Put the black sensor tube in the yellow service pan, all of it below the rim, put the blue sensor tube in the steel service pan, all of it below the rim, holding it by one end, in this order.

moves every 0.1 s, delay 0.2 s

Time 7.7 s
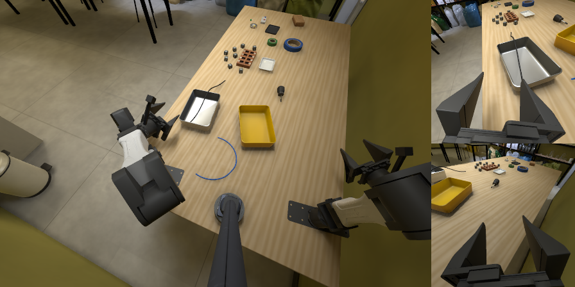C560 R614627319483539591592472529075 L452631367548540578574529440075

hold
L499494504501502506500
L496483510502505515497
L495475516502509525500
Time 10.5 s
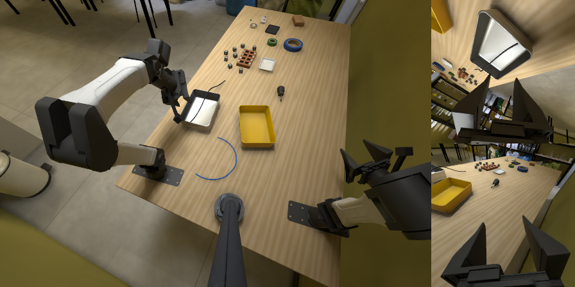C560 R614627319483539591592472529075 L469626373532580550407538499048

L519519519514532525500
L517529522510527525500
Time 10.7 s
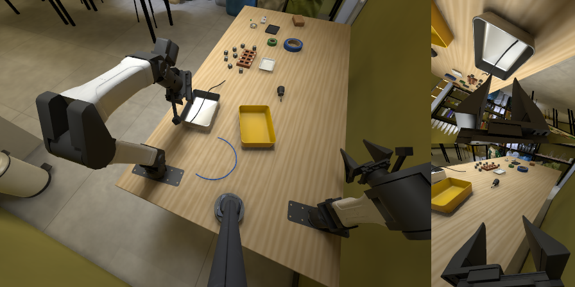C560 R614627319483539591592472529075 L472627373533580550405528517043

L513536523506521522500
L507536523504513518500
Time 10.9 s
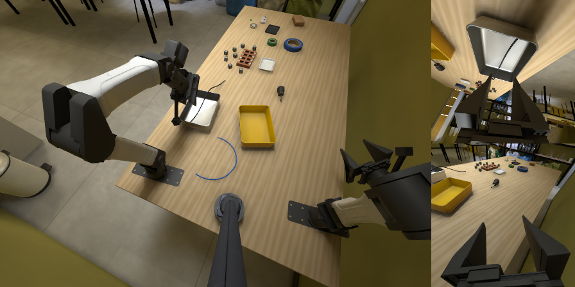C560 R614627319483539591592472529075 L476630374532582549407517532043

L502531521503508514500
L500521517
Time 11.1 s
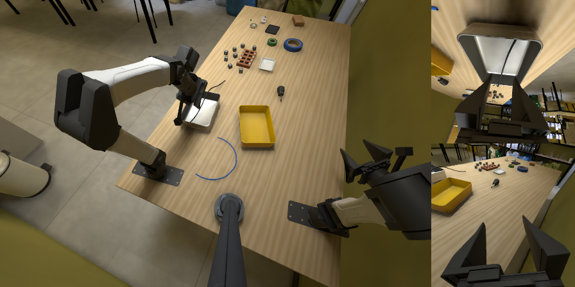C560 R614627319483539591592472529075 L478636376528584546410506543043

hold
L499504509
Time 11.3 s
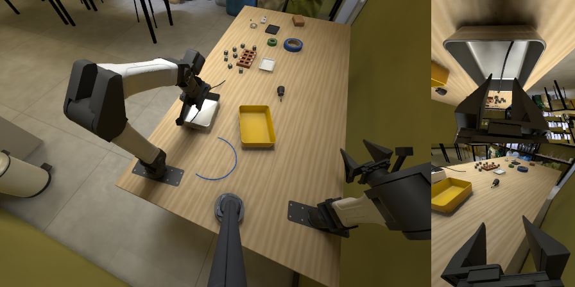C560 R614627319483539591592472529075 L479641378524586545411501546043

hold
hold
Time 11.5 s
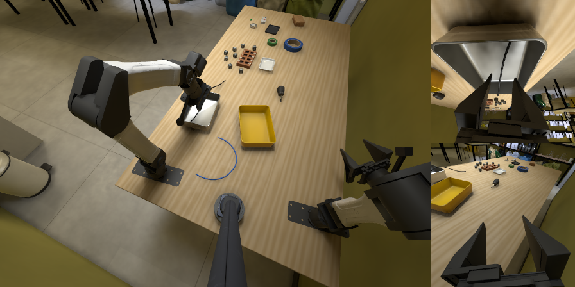C560 R614627319483539591592472529075 L479643380522586545412498547043

L502506507502500500500
L505516512502499497500
